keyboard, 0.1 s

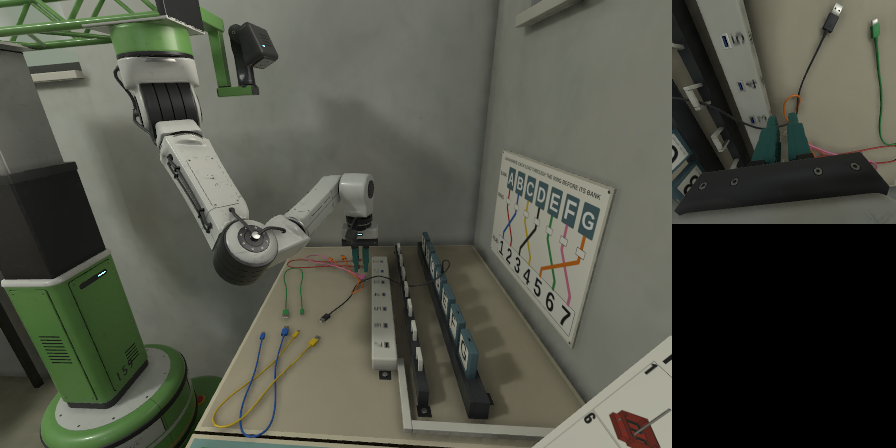R 43 424 763, 0 100 0, -99 0 10, 15. Base. Camera 514, -2 36 93, 100 6 0

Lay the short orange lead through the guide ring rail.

> d1 f9 w2
